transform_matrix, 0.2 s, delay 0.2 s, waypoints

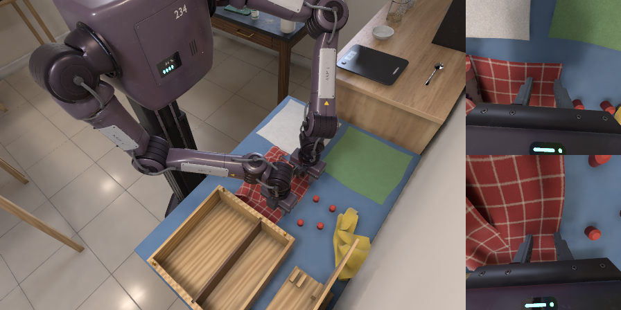R 423 21 14, 0 0 -100, 100 0 0, 37. L 429 174 15, 0 0 -100, 100 0 0, 37. Base. Camera 647 -332 901, -45 39 -80, 75 65 -10
right matrix: 0.000 1.000 0.004 0.423 1.000 0.000 0.000 0.021 0.000 0.004 -1.000 0.014; gripper: 0.037
left matrix: -0.004 1.000 -0.001 0.429 1.000 0.004 0.000 0.174 0.000 -0.001 -1.000 0.015; gripper: 0.037
base: 0.000 0.000 0.000

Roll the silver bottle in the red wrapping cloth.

right matrix: 0.000 1.000 0.003 0.423 1.000 0.000 0.000 0.021 0.000 0.003 -1.000 0.010; gripper: 0.034
left matrix: -0.004 1.000 -0.001 0.429 1.000 0.004 0.000 0.174 0.000 -0.001 -1.000 0.009
